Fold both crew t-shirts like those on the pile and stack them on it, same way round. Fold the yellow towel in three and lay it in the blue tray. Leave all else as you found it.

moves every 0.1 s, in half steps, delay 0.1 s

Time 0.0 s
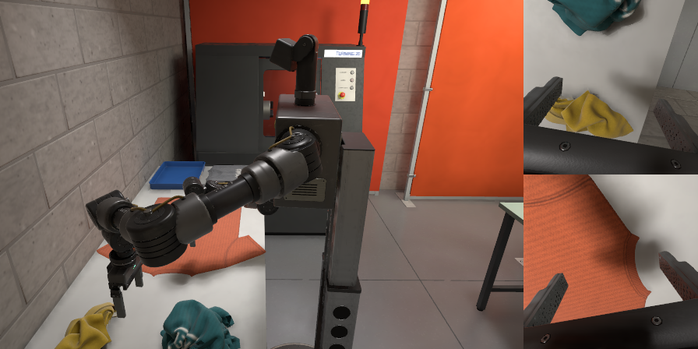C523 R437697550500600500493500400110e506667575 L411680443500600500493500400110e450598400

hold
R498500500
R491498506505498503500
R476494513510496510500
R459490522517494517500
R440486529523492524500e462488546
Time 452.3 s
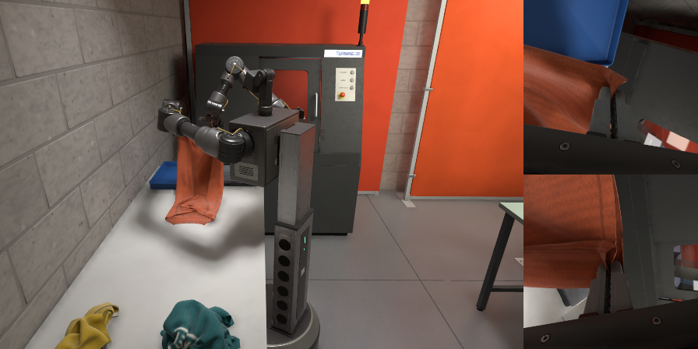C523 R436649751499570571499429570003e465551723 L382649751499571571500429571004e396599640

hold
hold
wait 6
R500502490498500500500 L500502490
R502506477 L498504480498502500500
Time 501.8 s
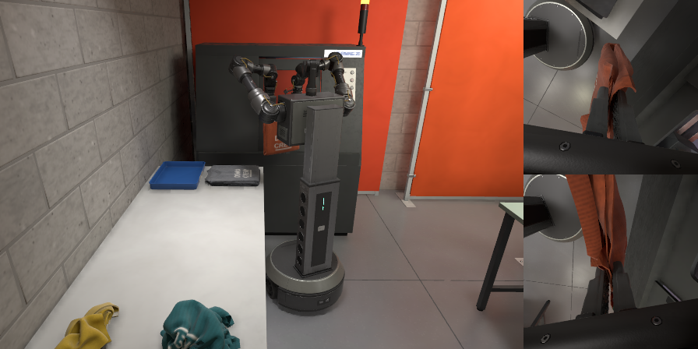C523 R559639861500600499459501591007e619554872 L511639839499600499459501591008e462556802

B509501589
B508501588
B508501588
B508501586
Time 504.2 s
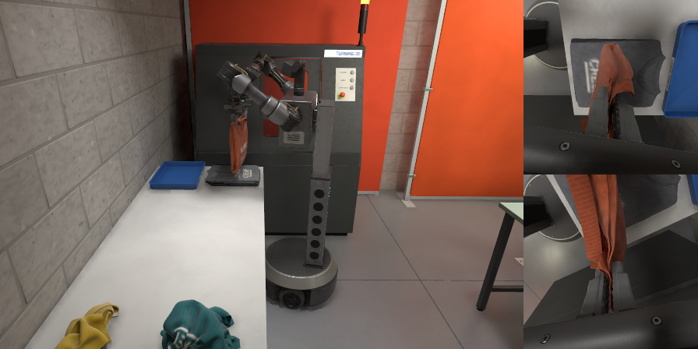C523 R473639813500600500402501522007e500554868 L461639761500600499402501522008e461556700

hold
hold
B500500500
hold
hold
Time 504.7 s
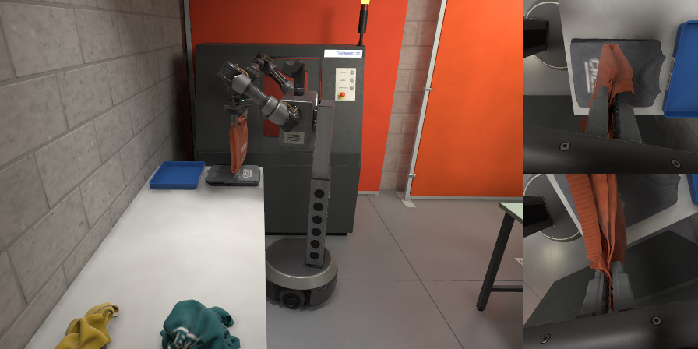C523 R473639813500600500402501522007e500554868 L461639761500600499402501522008e461556701

L502500500
R504500499500498500500 L508500499500498500500
R508500500500496500500 L514500499500496500500e510488500
R515500503500494498500 L524498500500494498500e516478501
R521498502500492498500 L531498500500494498500e516480501
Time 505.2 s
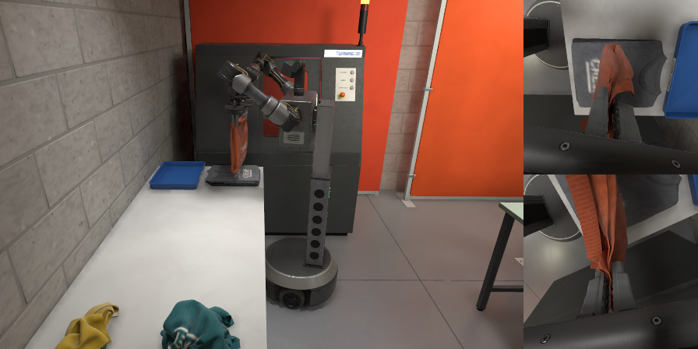C523 R473639813501600499402501521007e500554868 L462639761500600499402501521008e461555701

R525498503500492498500 L539500501500492498500e508490500
R525500501500492498500 L541502500500492498500e504496499
R525502503502492498500 L540500499502490498500
R525502501502492498500 L538500499502490498500
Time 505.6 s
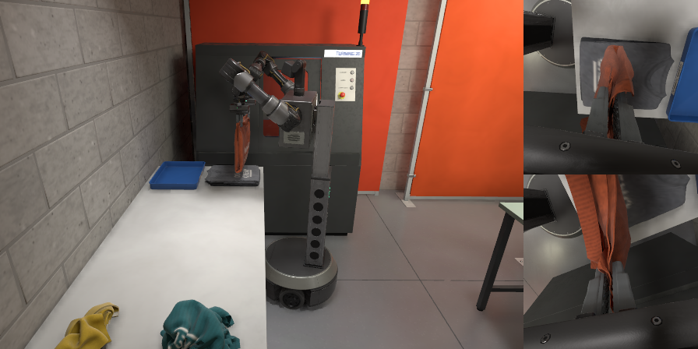C523 R478639813502600499401502516007e501554870 L469639761502600499401502516008e463553701

R525500501500490498500 L538502499502490498500
R525500501500490498500 L541502500499492496500
R525502501499490496500 L541504500499492496500
R525504501501492496500 L541506500499492496500
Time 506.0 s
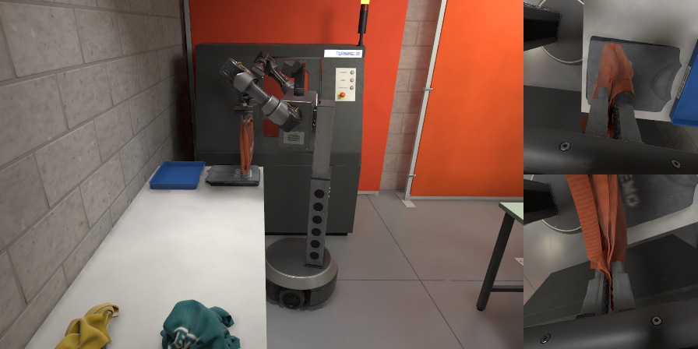C523 R482639814503600500401503510007e503554871 L477639761503600500401503510008e464552701

R525508501499492494500 L538508499499492496500
R524510500499492494500 L536510499501492494500
R524512500499492494500 L538512499501492494500
R525514501501492496500 L539514501501492494500
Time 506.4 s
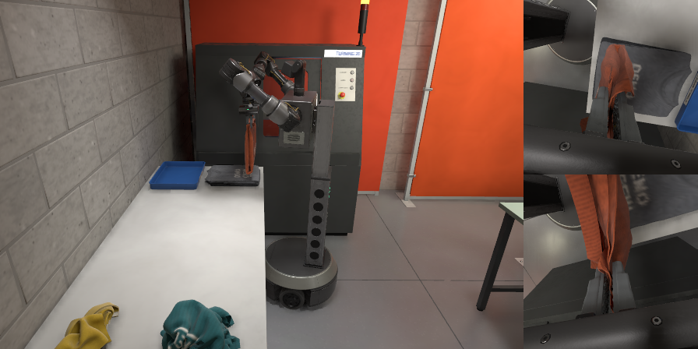C523 R487641814506600499400506505007e503554872 L484641761506600500400506505008e463553703

R525516501501492496500 L536514499499492494500
R523514502501492496500 L533514500499492494500e498502513
R518512501499494496500 L526512499499494496500
R512510500499496496500 L520510500
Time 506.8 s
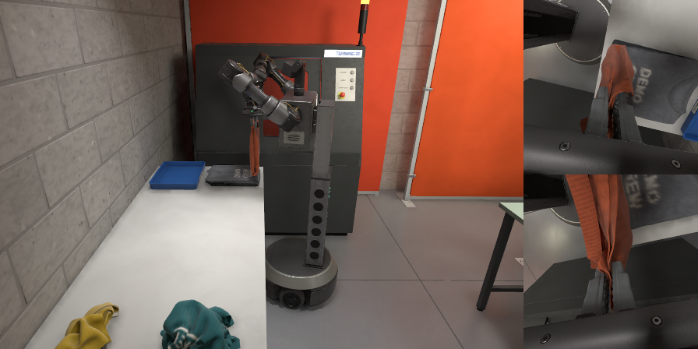C523 R491644814509600500400509501007e501556872 L491644761509600500400509500008e462554704

R508506499 L512506500500498498500
hold
hold
hold
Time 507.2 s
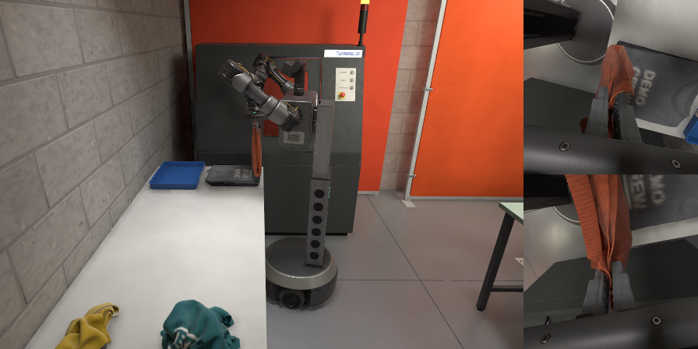C523 R493645814510599500401510500007e501557872 L493645761510599500401510499008e462554706

hold
hold
hold
hold
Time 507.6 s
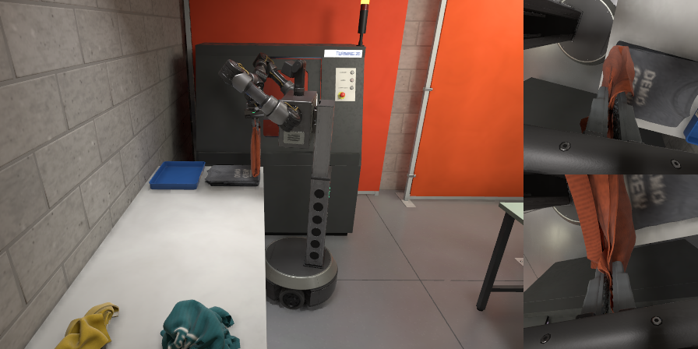C523 R493645814510599500401510500007e501557872 L493645761510599500401510499008e462554706

hold
hold
hold
hold
